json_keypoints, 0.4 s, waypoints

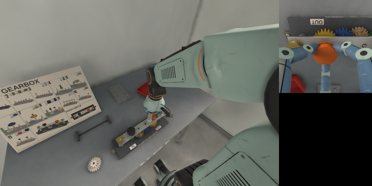R 259 -81 99, 1 1 -100, 51 86 1, 30, tips 0 -23 146, 19 12 146, -21 12 146. Base. Camera 46 161 569, 58 -43 -69, -60 -80 0
{"arm": {"points": [257.9, -81.7, 218.9, 245.7, -102.3, 98.6, 271.4, -59.1, 99.1], "thumb": [0.0, -22.7, 146.0], "index": [19.3, 11.9, 145.8], "middle": [-20.7, 12.5, 146.2]}, "base": [0.0, 0.0, 0.000]}

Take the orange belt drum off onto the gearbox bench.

{"arm": {"points": [303.6, -102.4, 218.9, 295.4, -118.1, 98.9, 313.6, -87.4, 98.9], "thumb": [0.0, -3.2, 137.0], "index": [-2.5, -1.2, 132.9], "middle": [3.3, -2.4, 132.0]}, "base": [-0.6, 0.0, 0.000]}
